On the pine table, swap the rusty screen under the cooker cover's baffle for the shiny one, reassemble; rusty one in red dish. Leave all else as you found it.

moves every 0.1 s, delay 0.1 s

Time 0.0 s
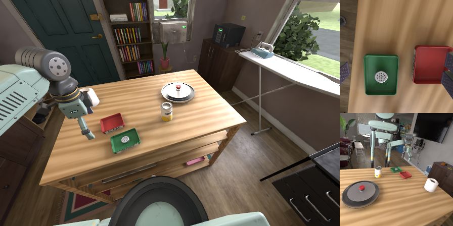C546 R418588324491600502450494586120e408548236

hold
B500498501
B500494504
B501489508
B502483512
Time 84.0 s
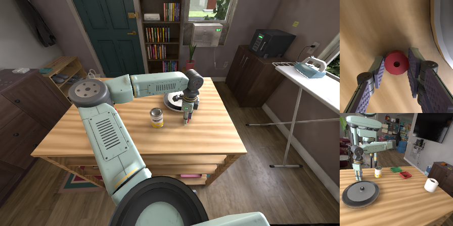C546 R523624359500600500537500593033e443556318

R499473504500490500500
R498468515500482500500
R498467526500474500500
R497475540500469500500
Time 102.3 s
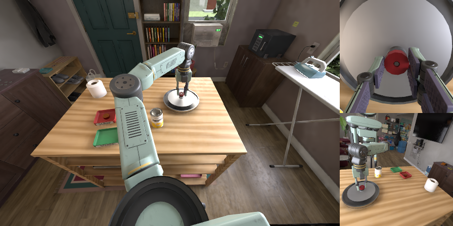C546 R518612403500600500600500502033e464559331

R501500500500555500500
R501500500500555500500
R501500500500556500500
R501500500500556500500
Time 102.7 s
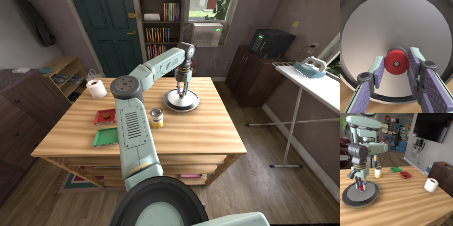C546 R518612403500600500571500429033e464561331

R501500500500557500500
R501501500500557500500
R501501500500556500500
R501502499500557500500
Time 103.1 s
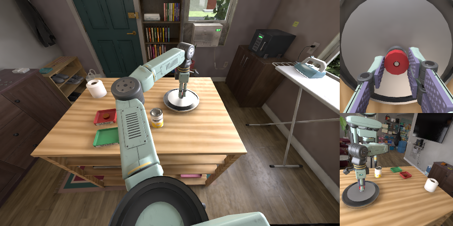C546 R518612403500600500498500400033e465562332

R501503499500555500500
R501504499500546500500
R501504499500534500500
R501504499500526500500
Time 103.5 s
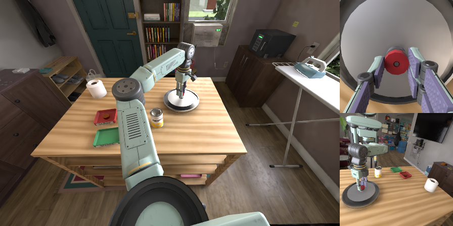C546 R518612403500600500430500428033e465563332

R501504499500521500500
R501504499500519500500
R501504499500520500500
R500504499500520500500
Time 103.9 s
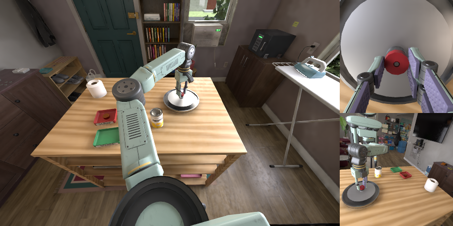C546 R518612404500600500411500455033e465564332

R500504499500518500500
R500504499500512500500
hold
hold
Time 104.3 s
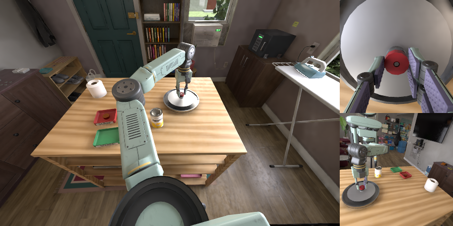C546 R518612404500600501403500476033e465564332

R500502499499502500516
R500500499
hold
hold
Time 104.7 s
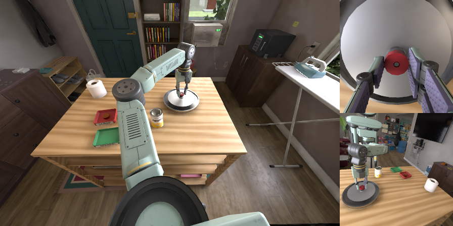C546 R518612403500600500402500478036e465564332

hold
hold
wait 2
R500495500
R500490499501499500500
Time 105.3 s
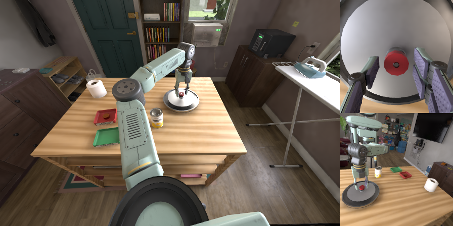C546 R518612403500600500402500479049e465564332

R500482494503497499500
R498476486505494499500
R496473474508490498500e468489483
R495474463511488497500e458491476
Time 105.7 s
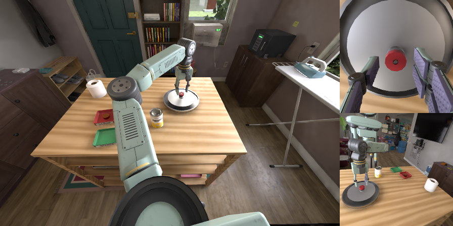C546 R518605400500600504403501475049e461560330

R494477457511487497500
R494479457510487496500
R495482461509489496500
R495485468508491496500
